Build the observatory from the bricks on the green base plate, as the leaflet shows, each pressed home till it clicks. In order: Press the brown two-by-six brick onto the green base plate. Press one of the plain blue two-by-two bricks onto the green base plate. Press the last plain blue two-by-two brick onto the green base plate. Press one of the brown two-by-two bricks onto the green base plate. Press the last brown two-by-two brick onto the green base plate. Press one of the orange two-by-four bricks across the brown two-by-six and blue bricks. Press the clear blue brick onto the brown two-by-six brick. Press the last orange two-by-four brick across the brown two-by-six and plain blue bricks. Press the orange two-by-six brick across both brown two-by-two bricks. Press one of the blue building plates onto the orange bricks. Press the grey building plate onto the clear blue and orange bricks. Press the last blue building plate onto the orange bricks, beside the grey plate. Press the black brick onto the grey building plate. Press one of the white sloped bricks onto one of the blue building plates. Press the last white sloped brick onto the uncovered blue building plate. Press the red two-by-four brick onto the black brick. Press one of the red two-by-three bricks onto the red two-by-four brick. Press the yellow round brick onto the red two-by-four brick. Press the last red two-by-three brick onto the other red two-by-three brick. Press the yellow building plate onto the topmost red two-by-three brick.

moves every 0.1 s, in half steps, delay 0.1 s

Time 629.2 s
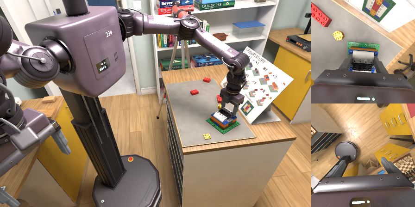C537 R435579302500600500456500410110e366502332 L585665435500600500552500415063e532563477

L498518501
L496522501
L496526501
hold
hold
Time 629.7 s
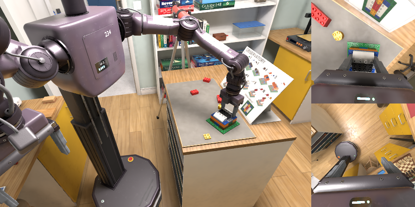C537 R435579302500600500456500410110e366502332 L585666435501600500552500415063e532563476

hold
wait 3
L496510501
L497502503498500501510
L496500501
hold
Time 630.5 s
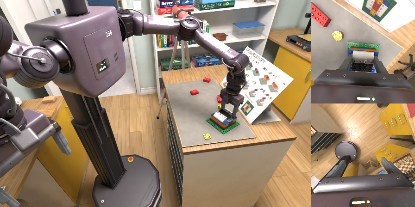C537 R435579302500600500456500410110e366502332 L585666435500600500552500415063e532563477

L496498501500500500500
hold
hold
L498496501
L499482503
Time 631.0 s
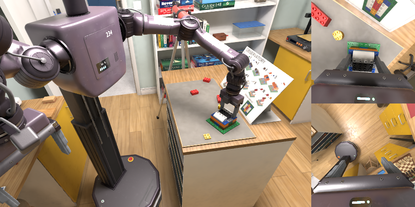C537 R435579302500600500456500410110e365502332 L584666435500600500552500415073e532563477

L500466506500502500507
L501466527500512500500
L502474550500522500500
L505486572500528500500
L507498584500532500500
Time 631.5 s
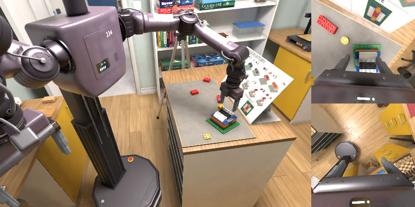C537 R435579302500600500456500410110e365502332 L585659445500600500539500408080e532558486

L508506588498534501500
L507514586500534500500
L507524584500534500500
L506532580500534500500
L506534576500532500500
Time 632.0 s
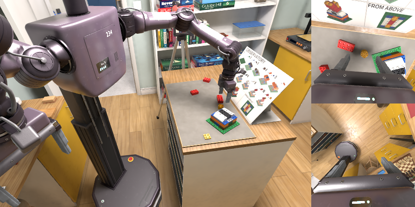C537 R435579302500600500456500410110e366502332 L588665468500600500507500400080e529558496

L505534572500530500500e499508503
L504528558500524500500
L503518541499518498500
L499510522499510498500
hold
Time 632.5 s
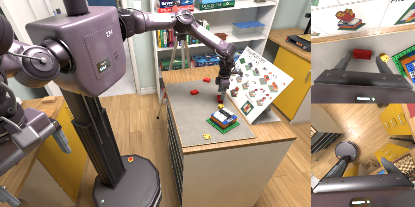C537 R435579302500600500456500410110e366502332 L589672482500600499486499401080e528560498

hold
hold
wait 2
L499498498
hold
L497498499
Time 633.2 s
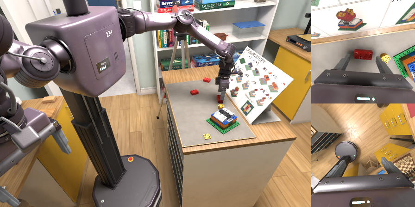C537 R435579302500600500456500410110e366502332 L589672482500600499487499401080e528560498

hold
hold
L496506499
L496516499
L498524501
L498528501
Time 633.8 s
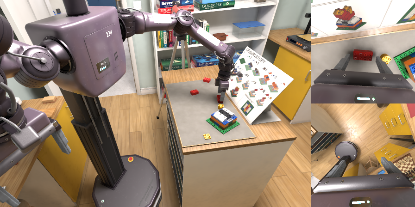C537 R435579302500600500456500410110e366502332 L589675482500600499487499401080e528562496

L498524501
L496516499
L497506499
hold
hold
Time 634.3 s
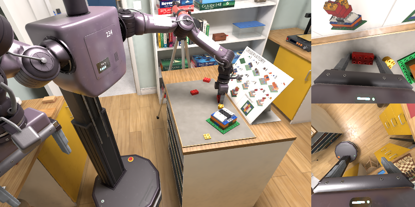C537 R435579302500600500456500410110e366502332 L589679482500600499487499401080e528565494

L496498501500500500469
hold
L498498501
hold
hold
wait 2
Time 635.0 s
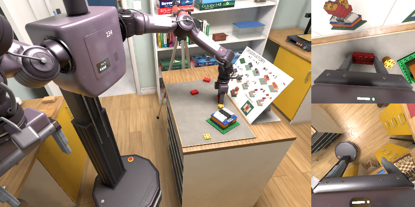C537 R435579302500600500456500410110e366502332 L589679482500600499487499401063e528565494

hold
L498496501
L497490499
L496476493502494499500
L494464483500488500500
L491454461500480500500
L487448441500474500500
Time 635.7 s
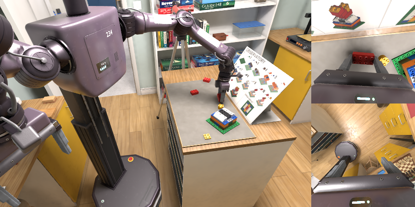C537 R435579303500600500456500410110e366502332 L588672477500600500496500400063e528561497

L486444425500472500500
L485446416501470502500
L483452411501470502500
L482460409500470500500
L484474406500468500500
